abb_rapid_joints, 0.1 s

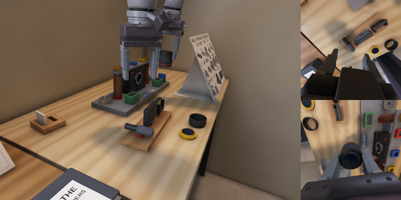R joints -10 46 32 63 0 35 98, 544 -106 209, 7 1 -100, 100 3 7, 53. L joints -6 52 25 66 0 36 -41, 540 138 193, 1 0 -100, -74 -67 -1, 66. Torso joints 868. Base. Camera 338 583 331, 32 -86 -40, -93 -37 5
T_ROB_R: MoveAbsJ [-9.8,46.1,32.5,62.8,-0.3,34.6,98.1], vmax, fine, tool0;
T_ROB_R: g_MoveTo 53.0;
T_ROB_L: MoveAbsJ [-6.2,52.4,24.7,66.0,-0.3,36.3,-41.4], vmax, fine, tool0;
T_ROB_L: g_MoveTo 66.1;
Set_torso [868.0];
Set_base [0.0,0.0,0.0];

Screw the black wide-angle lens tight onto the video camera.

T_ROB_R: MoveAbsJ [-9.5,41.4,38.9,67.7,-1.8,17.9,94.6], vmax, fine, tool0;
T_ROB_R: g_MoveTo 43.0;
T_ROB_L: MoveAbsJ [-6.2,52.3,24.8,66.1,-0.3,36.2,-41.4], vmax, fine, tool0;
Set_base [0.2,-0.2,0.0];
